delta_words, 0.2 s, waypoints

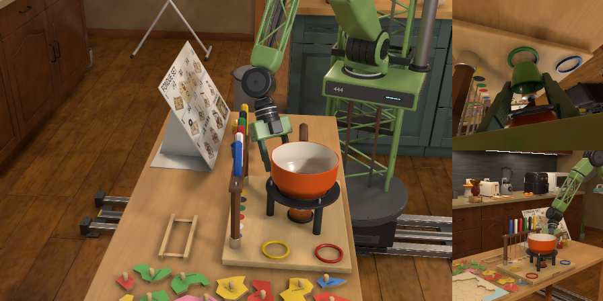R 150 807 1352, 24 83 -51, 91 0 41, 56. Base. Camera 885, 0 49 87, 100 0 0

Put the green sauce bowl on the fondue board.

R down 8 tipaway 0 close 9 B500500500
